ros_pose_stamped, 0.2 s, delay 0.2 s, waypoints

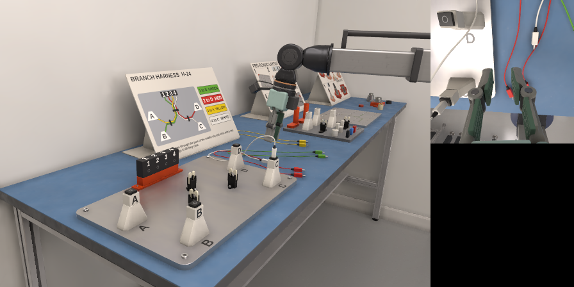R 814 210 109, 14 10 -99, 2 -100 -10, 25. Base. Camera 391 1113 383, 54 -79 -29, -82 -57 2
pose: {position: {x: 0.8143, y: 0.2095, z: 0.1089}, orientation: {x: -0.996, y: -0.004, z: -0.069, w: 0.050}}
gripper: {position: 0.0250}
base: {forward: 0.0000, left: 0.0000, turn_left: 0.000}

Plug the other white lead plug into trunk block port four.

pose: {position: {x: 0.8706, y: 0.1574, z: 0.0903}, orientation: {x: -0.978, y: 0.003, z: 0.211, w: 0.001}}
base: {forward: -0.0002, left: 0.0000, turn_left: 0.000}
